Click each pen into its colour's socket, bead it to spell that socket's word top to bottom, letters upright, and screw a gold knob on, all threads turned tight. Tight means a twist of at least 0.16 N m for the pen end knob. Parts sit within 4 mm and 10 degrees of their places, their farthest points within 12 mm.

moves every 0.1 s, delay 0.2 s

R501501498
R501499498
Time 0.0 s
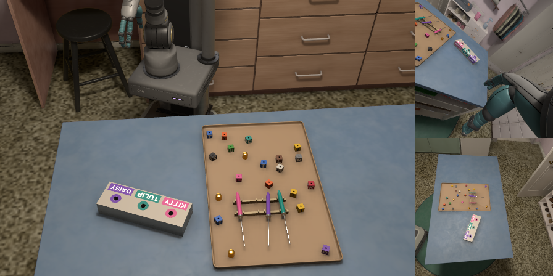C546 R448688538500600500470500405081t513490603i518589604m503590605e453693620

R501495498e500492510
R501489497e500486509
R501483497e499479510
R500477497e499474509
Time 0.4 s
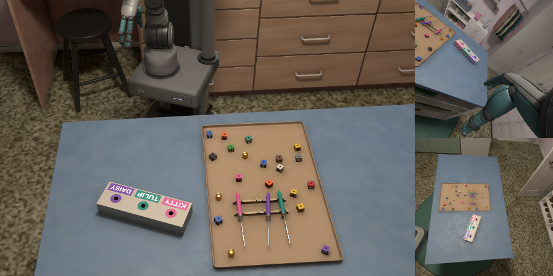C546 R448687538500600500470500405081t513490603i518589604m503590605e453693620

R500471498e499472506
R501467498e499472503
R501468498e499471504
R501470497e499470507
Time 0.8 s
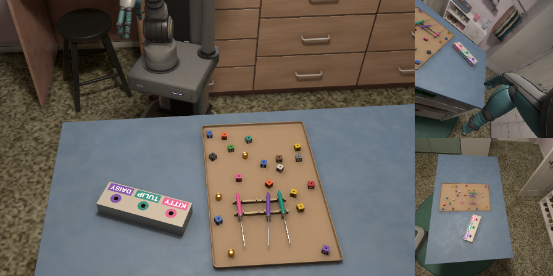C546 R448680538500600500470500405081t513490603i518589604m503590605e453687619

R501472497e499469509
R501472497e499469509
R501473497e499469510
R501473497e500469512
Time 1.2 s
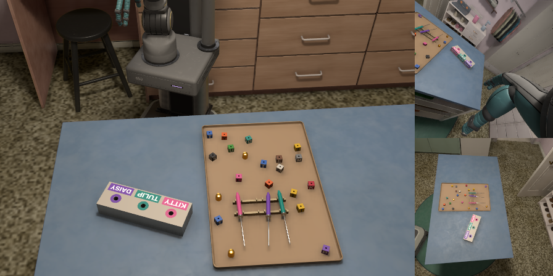C546 R448670538500600500470500405081t513490603i518589604m503590605e453679617

R501473497e500468511
R501473498e499468512
R501472498e499469510
R500472498e499469511
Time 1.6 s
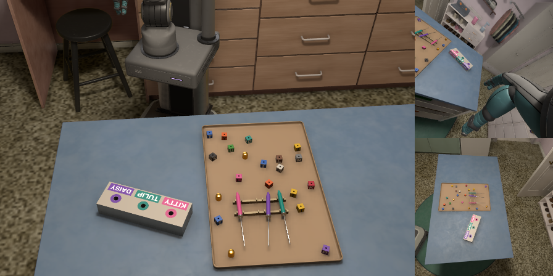C546 R448661538500600500470500405081t513490603i518589604m503590605e453670617

R501472497e499469510
R501473497e499468512
R501473497e499468512
R501473497e499468512
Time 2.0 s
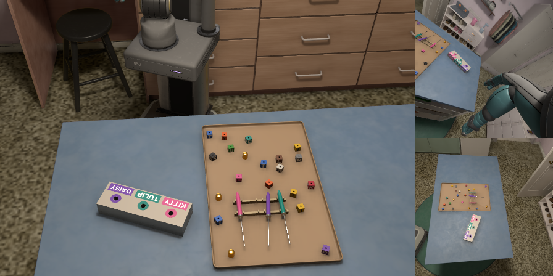C546 R448652538500600500470500405081t513490603i518589604m503590605e453661617

R501472497e499469511
R501472497e499469510
R501473497e499469511
R501472497e499469511
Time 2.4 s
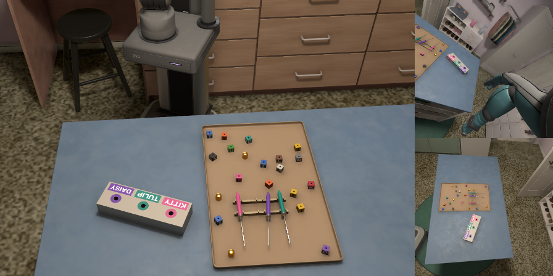C546 R448644538500600500470500405081t513490603i518589604m503590605e453653617

R501473497e500468513
R501475497e500467516
R501480497e500467520
R500487497e499475519
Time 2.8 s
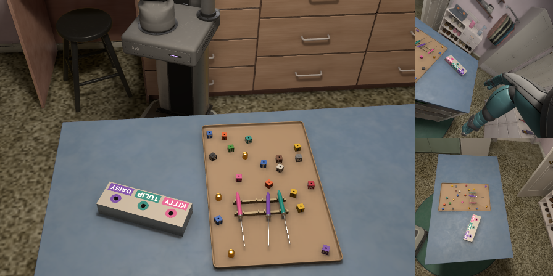C546 R448634538500600500470500405081t513490603i518589604m503590605e453642617

R500493497
hold
hold
hold
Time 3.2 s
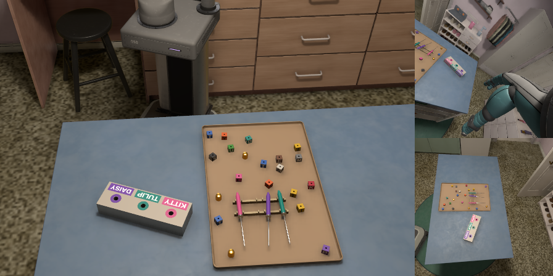C546 R448631538500600500470500405081t513490603i518589604m503590605e453636619

B502501502
B508505509
B518513520
B529521532
B538529543
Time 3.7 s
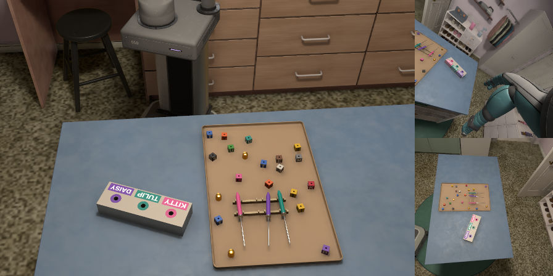C546 R450631536500600499471500404081t513490603i518589604m503590605e454636617

B545535551
B550538556
R501498497 B552540559
B554540558
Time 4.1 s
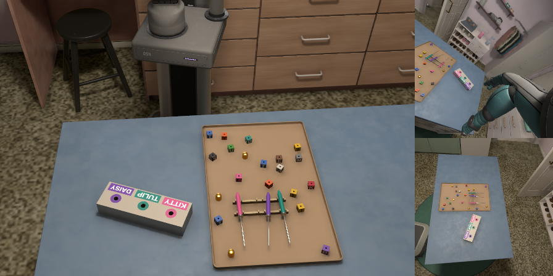C546 R472631516500600500484500401081t513490603i518589604m503590605e463637598

B553538555
B547535552
B539530545
B530523535
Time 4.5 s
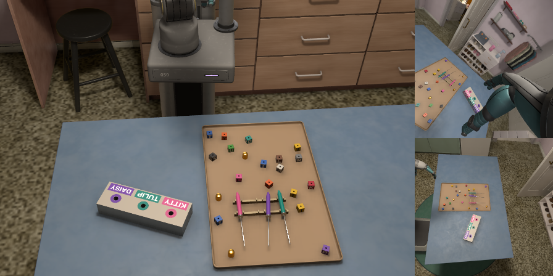C546 R505631494500600500500500400081t513490603i518589604m503590605e482636576

R499501500 B520515524
B510508512
hold
hold
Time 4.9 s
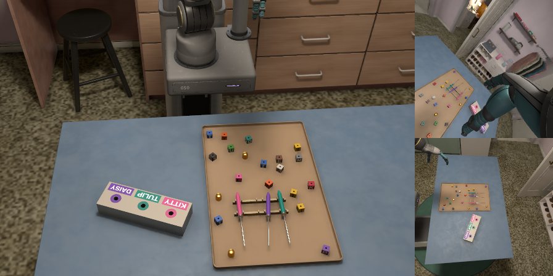C546 R526631485500600500510501400081t513490603i518589604m503590605e495636566

hold
hold
hold
hold
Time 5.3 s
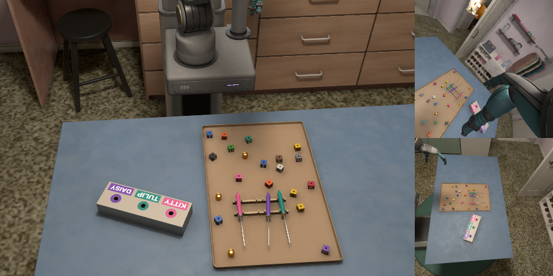C546 R524630487500600500510500400081t513490603i518589604m503590605e495635567

hold
B501501500
B503501500
B505502500
B507503500
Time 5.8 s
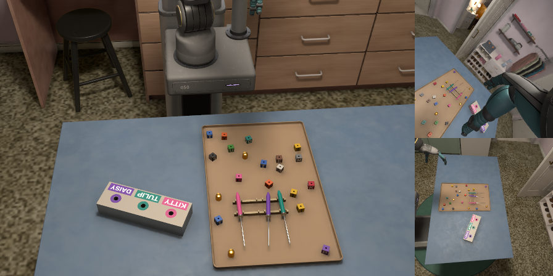C546 R525630486500600500510500400081t513490603i518589604m503590605e495635567

B508503500
B509503500
B509504500
B509505500
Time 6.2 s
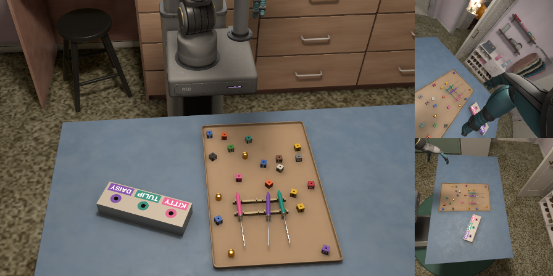C546 R526630484500600500510500400081t513490603i518589604m503590605e496635565

B509504500
B510504500
B509503500
B508503499
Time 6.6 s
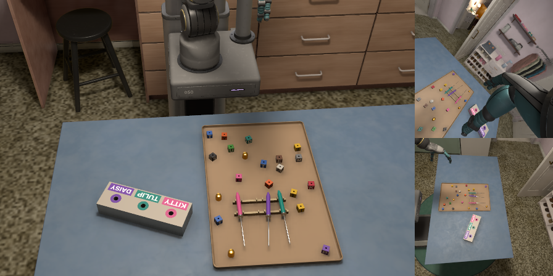C546 R528630480500600500510500400081t513490603i518589604m503590605e498635561

B506503499
B505502500
B503501500
hold
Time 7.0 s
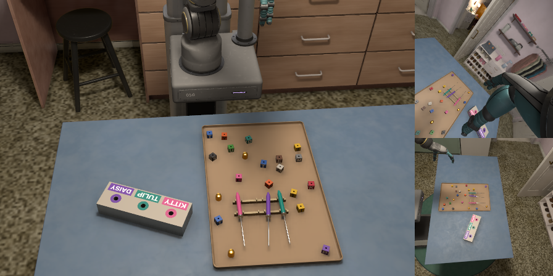C546 R529630477500600500509500400081t513490603i518589604m503590605e500635558

hold
hold
hold
hold
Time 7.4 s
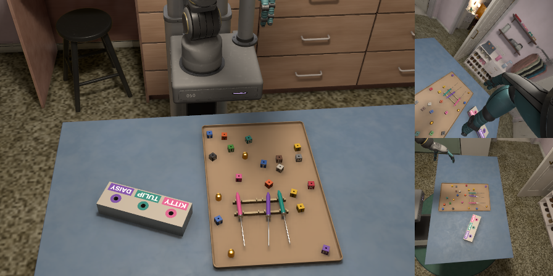C546 R530630476500600500509500400081t513490603i518589604m503590605e500635557

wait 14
Ri499500500m500490501
Ri497500500m500463490
Ri496500500m501451469
Ri496500500m502464462
Rm501484471
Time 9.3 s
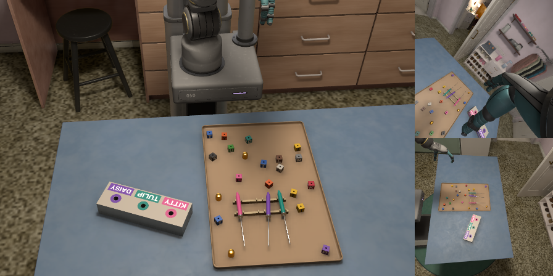C546 R530630476500600500509500400079t513490603i517589604m503574605e500635557

hold
Rm500498494
Rm500500496
hold
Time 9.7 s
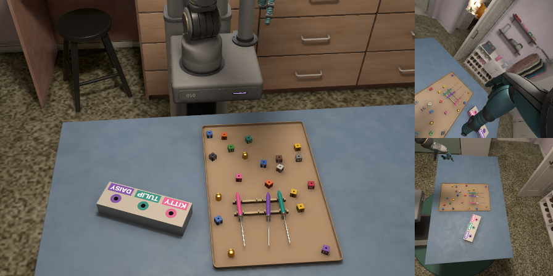C546 R530630476500600500509500400061t513490603i513589604m505537566e500635557

R501503497499499500500
R505506493498496499500
R510509487497493498500
R516512481495489497500
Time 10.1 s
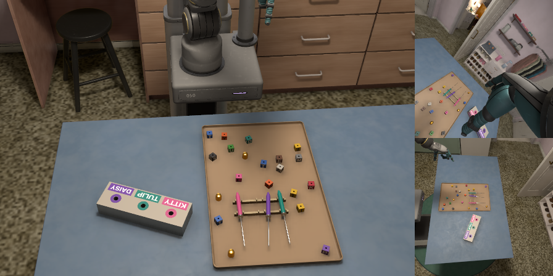C546 R530630476500600500509500400061t513489603i513589604m505537562e500635557

R522515475493486496500
R527518470490484495500
R532521466488483494500
R535523463485482492500
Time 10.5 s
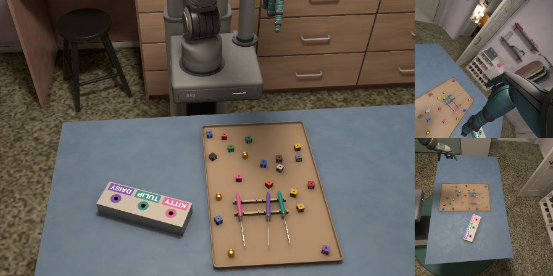C546 R534633471503600495519495402061t513489603i513589604m505537562e500635556

R536525460483483490500
R535526458481485488500
R531527456479488487500
R525528455477493486500
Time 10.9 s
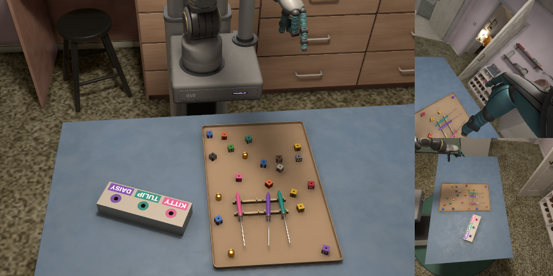C546 R546639460512598483536479409061t513489603i513589604m505537562e500636555

R515529455475498486500
R503531455474505487500
R488534456475513489500
R471539459476520493500
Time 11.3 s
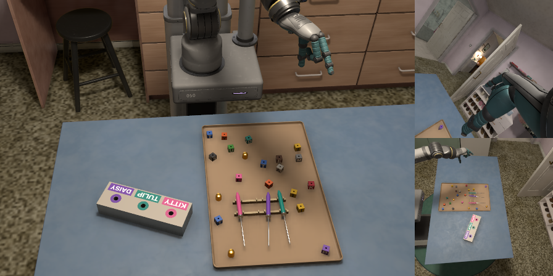C546 R556647445529588463541454421061t513489603i513589604m505537562e500636553

R455544465479527496500e497502493
R440547472482534497500e497503492
R428543479487542490500e498504490
R426535483493548477500e501506486
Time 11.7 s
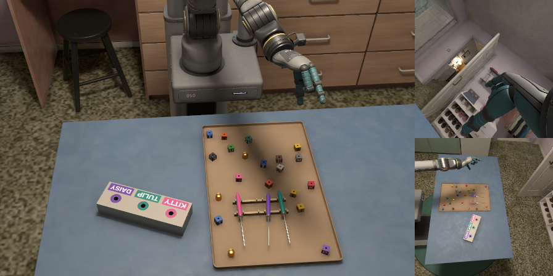C546 R550658431528573437522431431061t513489603i513589604m505537562e499637550

R434524486498548462500
R448518489500545451500
R461521493502542447500
R472533498504539449500
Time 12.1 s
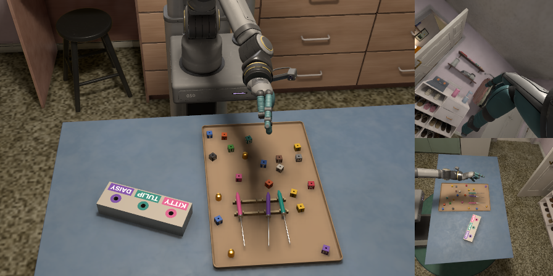C546 R528669424508562422476425438061t513489603i513589604m505537562e499639546

R482551503508536455500e511514476
R491570509514533463500e513517474
R499583515519530471500
R505589521523526478500
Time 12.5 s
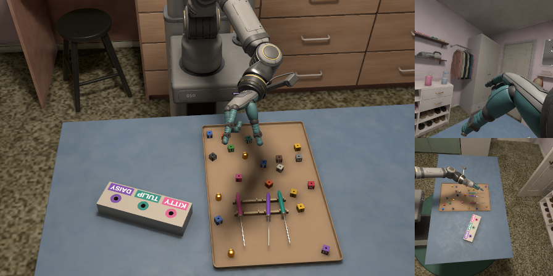C546 R518677422507562421419457459061t513489603i513589604m505537562e501642539

R508585525524521484500
R509575526522517488500
R509560524519512491500
R506543519514509494500
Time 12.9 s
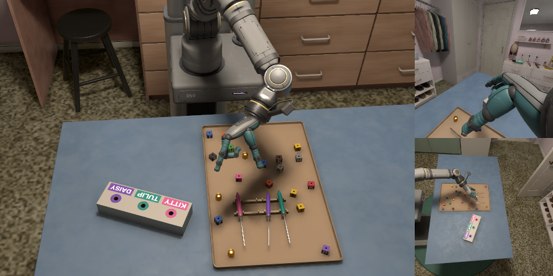C546 R518704428504576435402489481061t513489603i513589604m505537562e505649530

R504526512
hold
R500505502502501499500
hold
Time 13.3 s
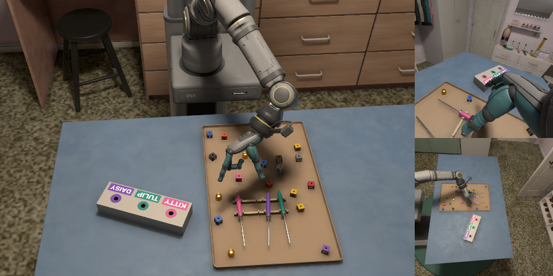C546 R520720435504586449400499492061t513489603i513589604m505537562e506654525

hold
hold
hold
hold
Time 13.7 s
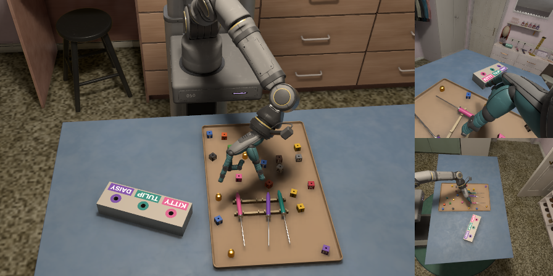C546 R521721436504587450400500493061t513489603i513589604m505537562e506654525

hold
R499502500
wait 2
R499508500t500505501i500491501
R499515500t500510501i500485501
R499525500t500512501i500485501
R499531500t500513500i500487500
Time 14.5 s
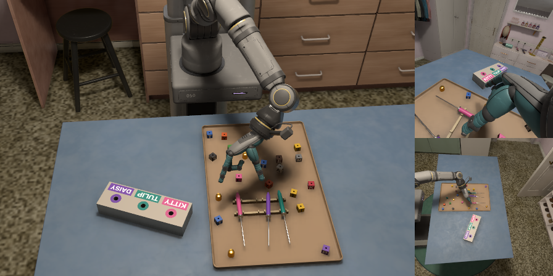C546 R520722436504587450400500493058t513491604i513586605m505537562e506654525

R500530499t500512500i500487500
R500526499t500512500i500488500
R499517500t500511500i500489500
Rt500510500i500495500
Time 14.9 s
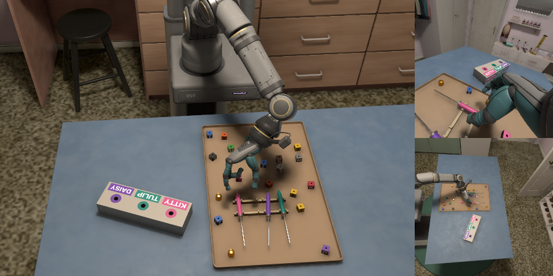C546 R520730436504587450400500493033t513506605i513567605m505537562e507657523

R499504500t500509500i500496500
Rt500503499i500493499
Rt501519494i503477492m500500498
Rt500503500i499500500m501500500
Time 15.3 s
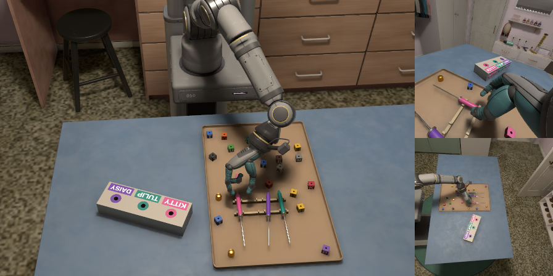C546 R520734436504587450400500493017t513518605i513558605m505537562e507659521

Rt501512497i502492497m500500499
Rt499494502i498512503m500500501
hold
hold
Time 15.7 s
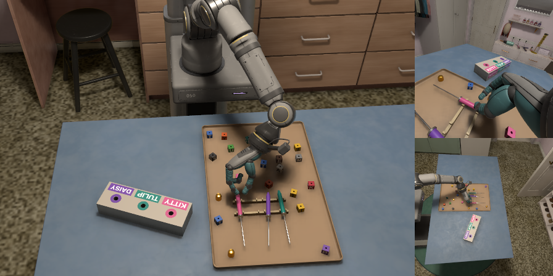C546 R520734436504587450400500493000t514530602i514546603m505537561e507659521

hold
hold
R499506496
R499511493
R499518490
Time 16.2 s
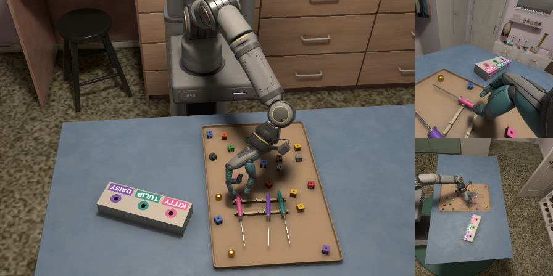C546 R520734436504587450400500493011t512523604i513556605m505537562e507659521

R499521490
R499521492
R499519495
R500514497
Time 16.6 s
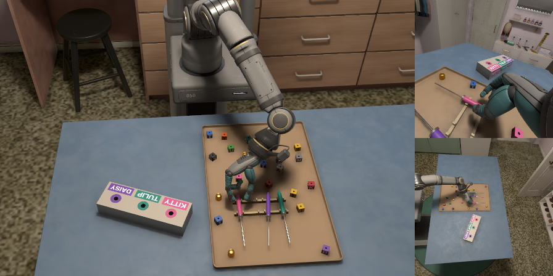C546 R520738433504587450400500493011t512523604i513556605m505537562e508662519

R500508499
hold
hold
Rt500502500i500499500
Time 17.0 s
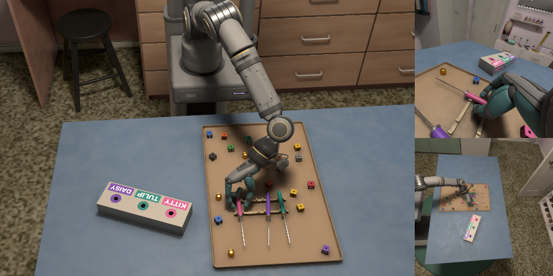C546 R520743432504587450400500493011t512523604i513556605m505537562e509666517

Rt500504500i500496500
Rt500504500
Rt500504500i500496500
Rt500503500i500496500
Rt500503500i500496500
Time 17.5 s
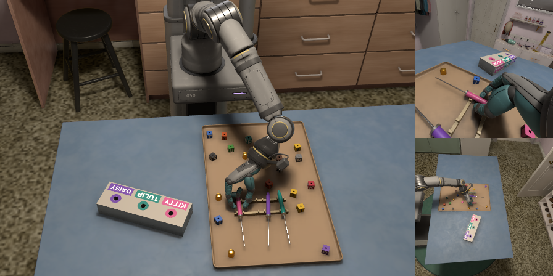C546 R520743432504587450400500493007t512526604i513553605m505537562e509666517

Rt500503500i500496500
Rt500501500i500498500
Rt501504499i501496499
Rt501508497i502492497m500500497
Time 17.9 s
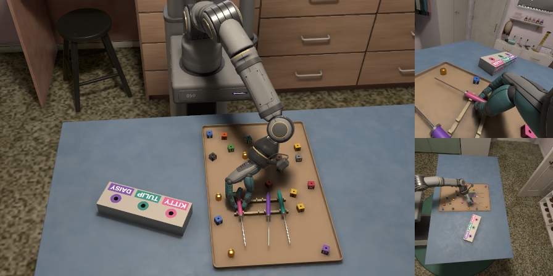C546 R520743432504587450400500493002t513529604i513550606m505537562e509666517

Rt501511496i502489495
hold
Rt501511496i501489496m500500497
hold
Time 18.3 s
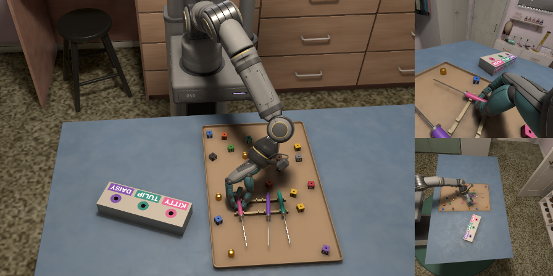C546 R520743432504587450400500493000t513530604i514548605m505537560e509666517

R499500500m500500497
R498492501
R496484504m500500498
R488478513
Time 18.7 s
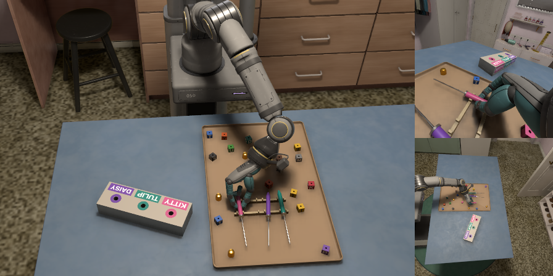C546 R520743432504587450400500493000t513530604i513548605m505537557e509666517

R479478524m500500498e490465524
R469485536e486460530
R462495544499500500500
R458504549m500501498
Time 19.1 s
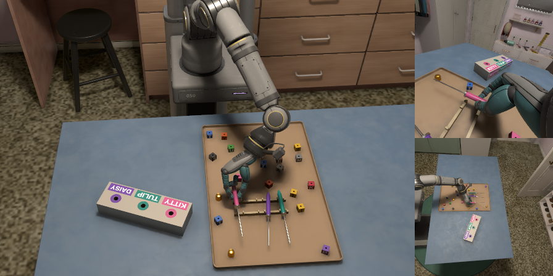C546 R517736436504587450400500492000t513530604i513548605m505537555e507660521

R456508551
R456510553
R455511553
R458512551
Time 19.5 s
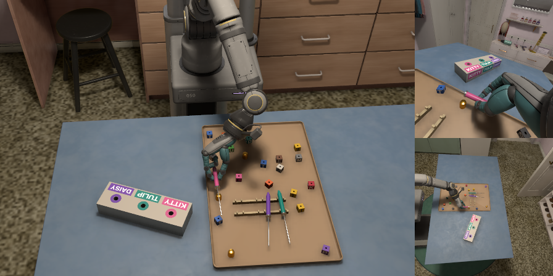C546 R504736451504586449400500492000t513530604i513548605m505538553e502648531

R460513548500501500500
R466515541
R471517534
R479519524
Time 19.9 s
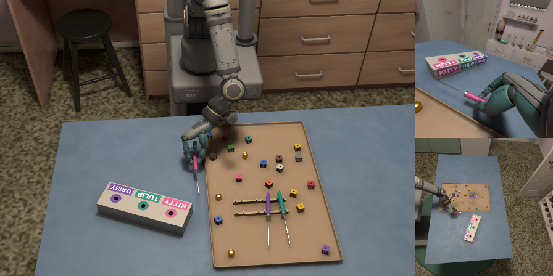C546 R490739467504586448400500492000t513530604i513548605m505538553e498641540

R486518516
R493514508
R497509504
hold
